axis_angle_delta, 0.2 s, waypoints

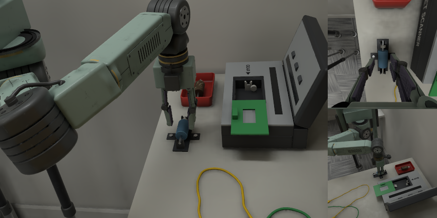R 564 43 58, 0 0 -100, 100 -1 0, 40. Camera 710 -659 544, -21 82 -54, 98 17 -12

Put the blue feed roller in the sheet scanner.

position: 0.2 0.1 -2.3; rotation: -0.06 -0.85 0.53 1.0; gripper: 3.6
